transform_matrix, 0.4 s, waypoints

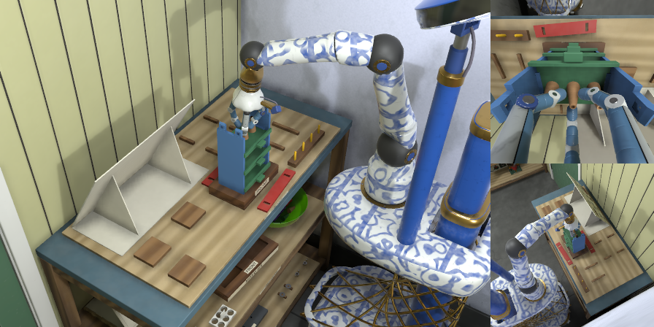R 457 182 239, 13 -2 -99, 49 87 4, 23, tips 0 -19 146, 17 10 147, -17 10 147. Base. Camera -275 1302 1290, 41 -63 -67, -84 -55 0
matrix: -0.860 0.494 0.126 0.457 0.495 0.868 -0.022 0.182 -0.120 0.044 -0.992 0.239; gripper: 0.023; thumb: 0.000 -0.019 0.146; index: 0.017 0.010 0.147; middle: -0.017 0.010 0.147
base: 0.000 0.000 0.000

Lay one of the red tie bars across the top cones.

matrix: -0.861 0.494 0.119 0.443 0.496 0.868 -0.017 0.185 -0.112 0.044 -0.993 0.279; gripper: 0.022; index: 0.016 0.010 0.147; middle: -0.017 0.009 0.147
